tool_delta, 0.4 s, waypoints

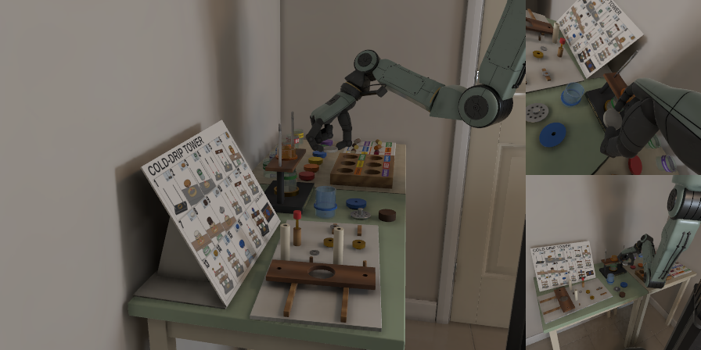R 182 385 1431, 0 100 1, -96 1 -29, 23, tips 22 27 129, 23 85 130, 8 54 77, -13 51 68. Base. Camera 529, 0 30 95, 100 1 0

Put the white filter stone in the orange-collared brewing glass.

R477583472499501489485t500504499i501496499m500500500r500500500 B500500500
